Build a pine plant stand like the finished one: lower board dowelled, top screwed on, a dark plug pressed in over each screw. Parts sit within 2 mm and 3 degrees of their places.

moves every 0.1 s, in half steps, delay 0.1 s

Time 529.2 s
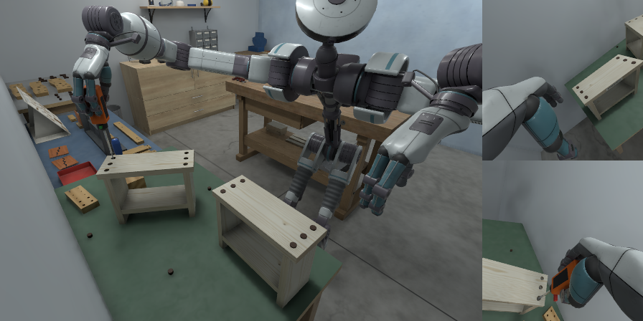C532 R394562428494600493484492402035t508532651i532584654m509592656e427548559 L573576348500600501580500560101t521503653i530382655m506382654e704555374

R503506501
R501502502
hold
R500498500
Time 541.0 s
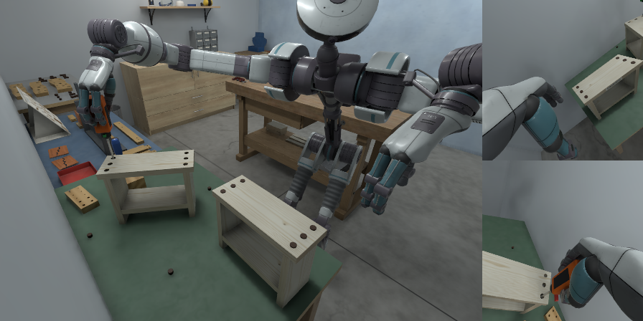C532 R394569428492599492486491401035t507532651i531583653m508592655e427551561 L573576349500600501580500560101t521503653i530382655m506382654e704554374

R495506498
R495494498
R497482499
R500468500t508522495m499491497e502486495
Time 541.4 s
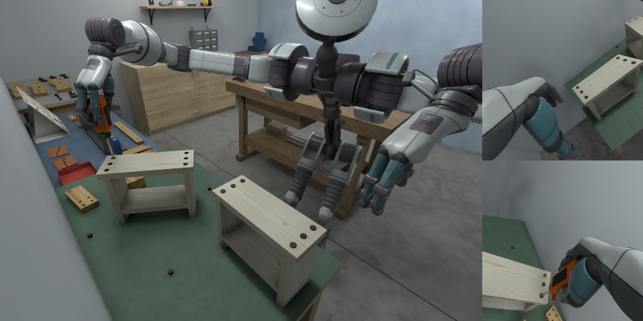C532 R393568428493600494485493401036t516531653i531586654m506590655e427550560 L573576348500600501580500560101t521503653i530382655m506382654e704554374

R500454500t503523494e502482495
R497444502t500523494i499487497e500480491
R489446504e498484485
R464458509498498501500e499486489
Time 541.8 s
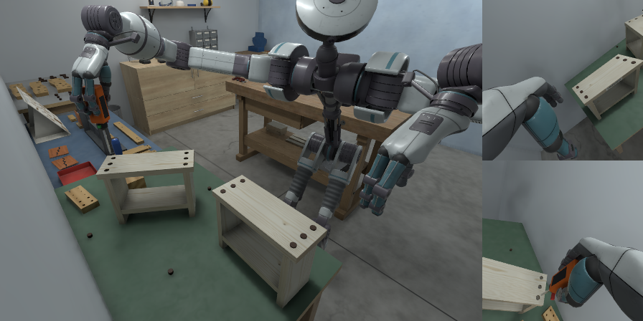C532 R392557428493600493484492402036t514531652i530586654m506590655e427546558 L573576348500600501580500560101t521503653i530382655m506382654e704554374

R437484515499496503500t501522494m501491497
R413512522499494503500
R404540525499494503500
R400556527499494503500t502521495
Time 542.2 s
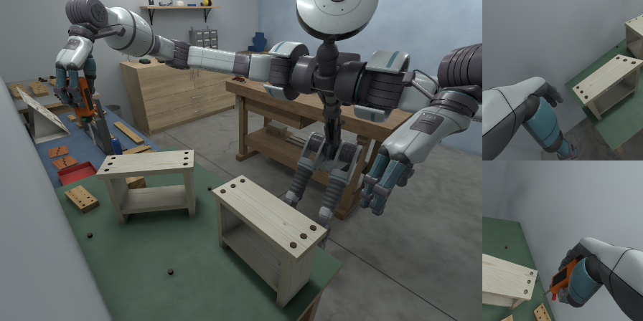C532 R377559432492599492488491401036t512532652i530586654m507591655e426547556 L573576348500600501580500560101t521503653i530382655m506382654e705554374

R402562526499492503500e496516493
R406568525498492504500t501521495
R410570523498494504500
R413572522498494504500
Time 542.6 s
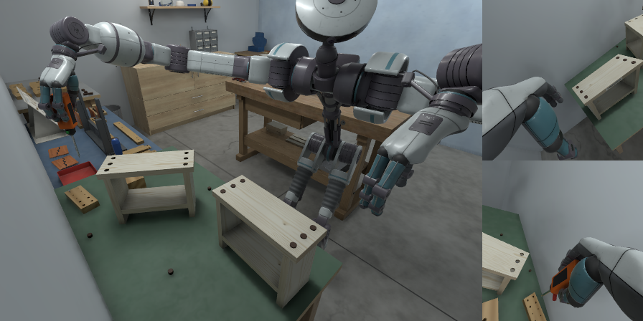C532 R357572438491599491493490401036t510531652i530585654m507591655e425552553 L573576348500600501580500560101t521503653i530382655m506382654e704554374

R416578522498494504500
R421582522498494505500
R427582518500494504500e495520466
R443580514499496503500
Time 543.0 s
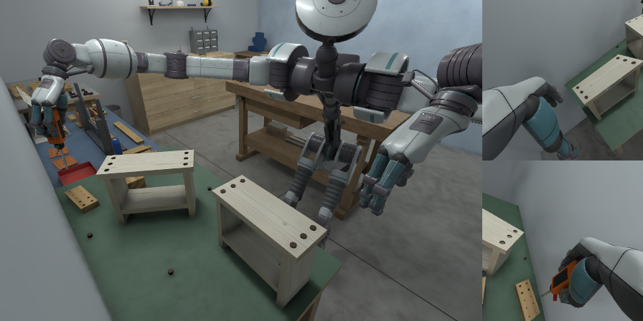C532 R338591442489599489498489401036t509531652i530584654m507591655e424557547 L573576348500600501580500560101t521503653i530382655m506382654e704554374

R460572511499496503500t502521494i500490497
R479564507
R490554503499498503500
R498542501
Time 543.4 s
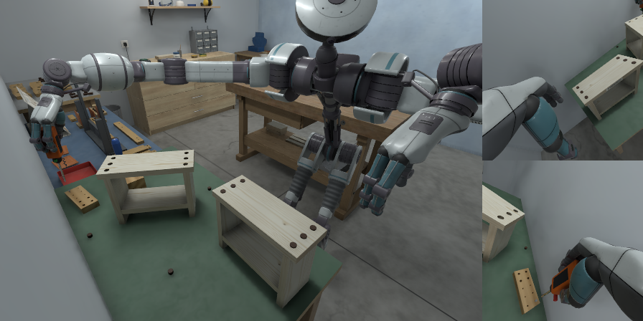C532 R334603444488599489500489401035t508532651i531584654m507592655e424563544 L573576348500600501580500560101t521503653i530382655m506382654e704555374

R502530499
R502516499
hold
hold
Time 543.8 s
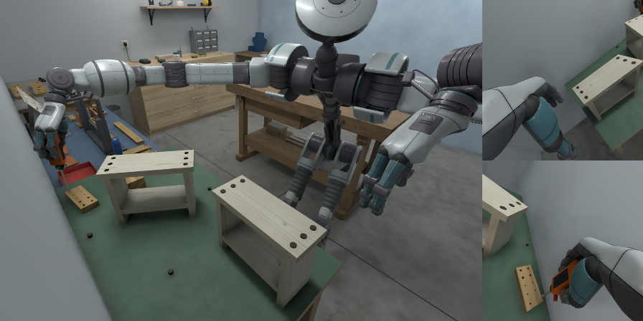C532 R334608443488599488500488401035t507532651i531584654m507592655e424565544 L573576348500600501580500560101t521503653i530382655m506382654e704555374

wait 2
R501500502
R503504501
R504508502
R504510502501500502500
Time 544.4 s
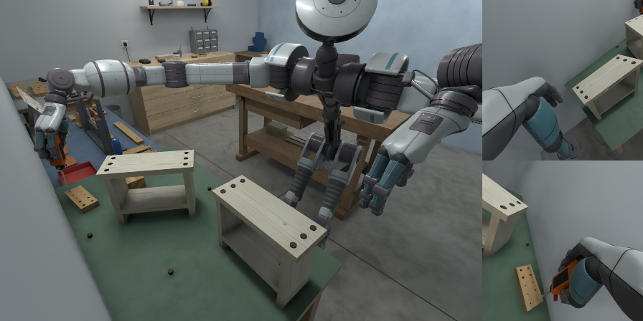C532 R334609444488599488500488401035t507532651i531584654m507592655e424565544 L573576348500600501580500560101t521503653i530382655m506382654e704555374

R502510503
R503512501
R500510500
R500510500e501498502
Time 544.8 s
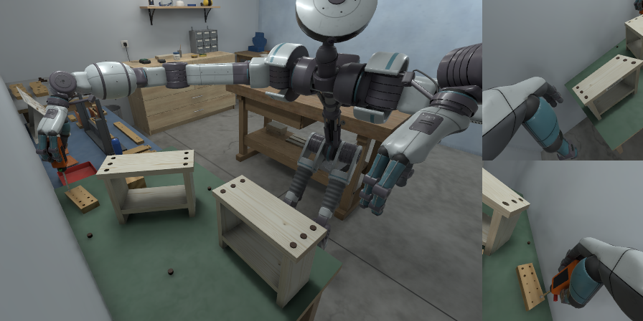C532 R334611444487599489501489401035t507532651i531584654m507592655e424566545 L573576348500600501580500560101t521503653i530382655m506382654e704555374

R500512500
R500512500
hold
hold
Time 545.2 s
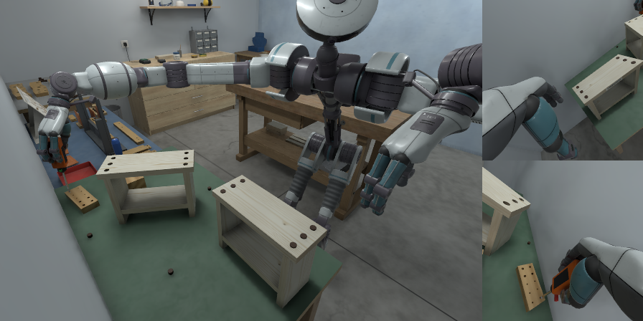C532 R335612444487598489501489401035t506532651i531583653m507592655e424566545 L573576348500600501580500560101t521503653i530382655m506382654e704554374

hold
R498508501
hold
hold
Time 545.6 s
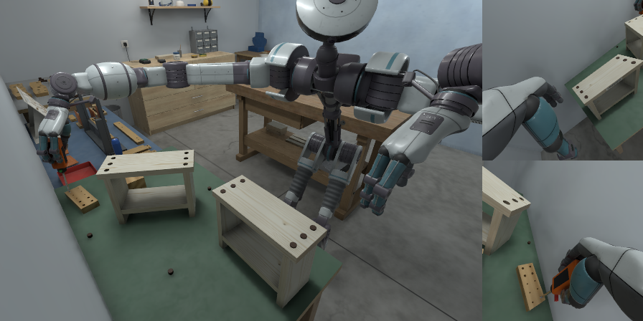C532 R335612444487598489501489401035t506532651i531583653m507592655e424566545 L573576348500600501580500560101t521503653i530382655m506382654e704554374

hold
hold
Rt506520496
hold
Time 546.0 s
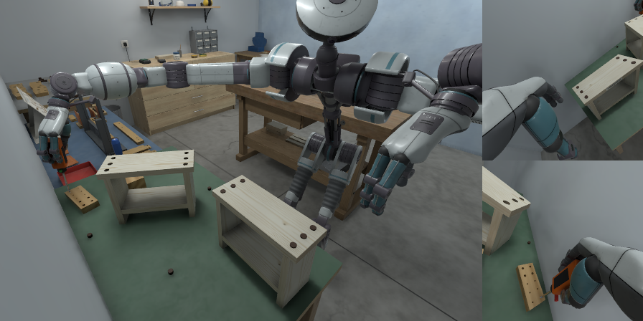C532 R335612444487598489501489401035t507532651i531583653m507592655e424566545 L573576348500600501580500560101t521503653i530382655m506382654e704554374

hold
R498506501
R498500501
R498490501
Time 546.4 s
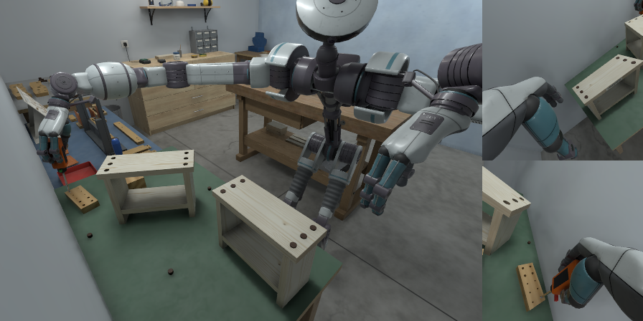C532 R335612444487598489501489401035t507532651i531584653m507592655e424565545 L573576348500600501580500560101t521503653i530382655m506382654e704554374

R500478500
R501466502
R504460502
R504454502
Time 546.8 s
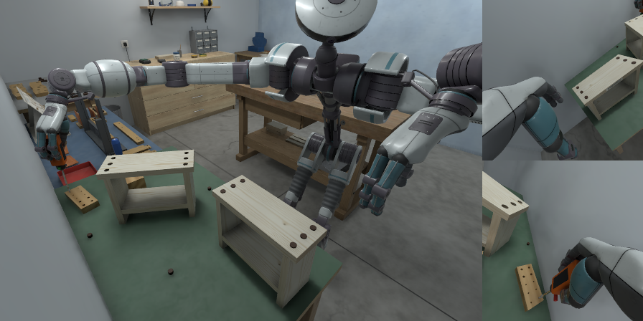C532 R335607444487599489501489401035t507532651i531584654m507592655e424564545 L573576348500600501580500560101t521503653i530382655m506382654e704554374

R504446500
R508430498e501472502
R517414497502500499500e502464503
R528398496e500462504
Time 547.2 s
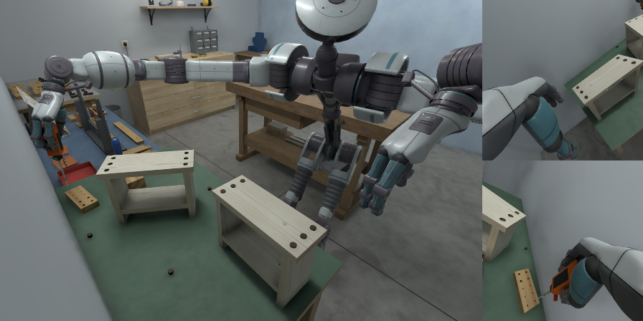C532 R336593444487599489500489401035t508532651i531584654m507592655e424559546 L572576348500600501580499560101t521503653i530382655m506382654e704554374

R540394493e499462507
R553394488502500499500e503462514 Le501498502
R564400487e504464519
R574408485501500497500 Le501496502
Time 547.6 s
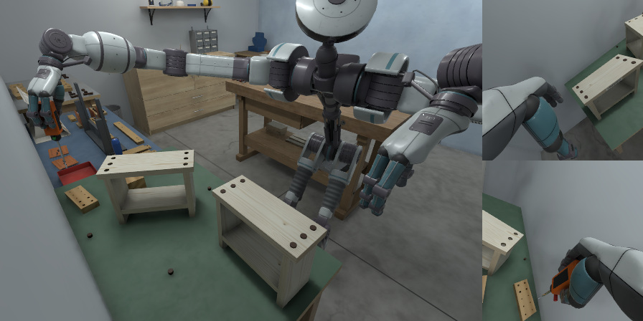C532 R346572442488599490500490401035t508532651i531584654m507592655e424551549 L573576348500600501580500560101t521503653i530382655m506382654e704554374

R583418485
R593420482501498497500
R598434482
R603442479
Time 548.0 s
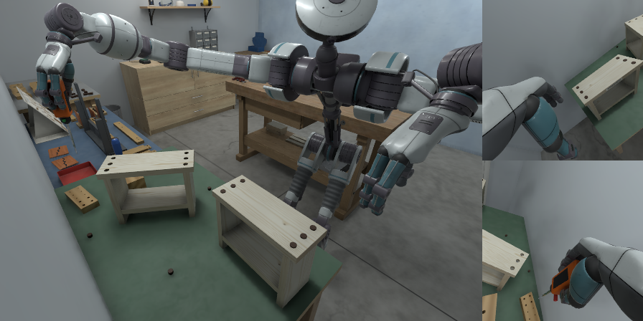C532 R365557438490599491501491400035t508532651i531584654m507592655e426547554 L573576348500600501580499560101t521503653i530382655m506382654e704554374

R606448479501500497500
R609454477
R610458479e505484513
R612466478502500499500
